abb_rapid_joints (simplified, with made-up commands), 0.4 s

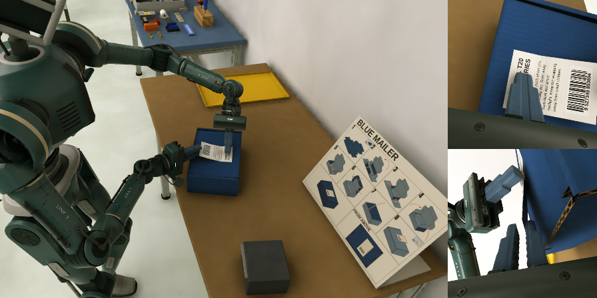R joints 28 14 -78 98 -50 -36 -8, 433 138 951, 75 66 -10, -7 -6 -100, 10. L joints 64 39 -72 72 -76 71 -70, 537 154 945, -4 -58 -82, -100 6 0, 0. Torso joints 478. Base. Camera 503 -784 1763, 2 75 -66, 100 2 4
T_ROB_R: MoveAbsJ [28.2,14.5,-77.9,98.0,-49.6,-35.7,-7.9], v10, fine, tool0;
T_ROB_R: g_MoveTo 10.3;
T_ROB_L: MoveAbsJ [63.8,39.1,-71.7,72.1,-76.4,70.5,-70.1], v10, fine, tool0;
T_ROB_L: g_MoveTo 0.0;
Set_torso [478.4];
Set_base [0.0,0.0,0.0];

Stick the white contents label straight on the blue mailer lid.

T_ROB_R: MoveAbsJ [28.5,32.1,-79.1,113.2,-48.5,-27.8,-5.3], v200, fine, tool0;
T_ROB_L: MoveAbsJ [62.8,44.3,-71.8,82.1,-77.3,69.1,-65.1], v100, fine, tool0;
T_ROB_L: g_MoveTo 0.3;
Set_base [0.1,0.0,0.0];
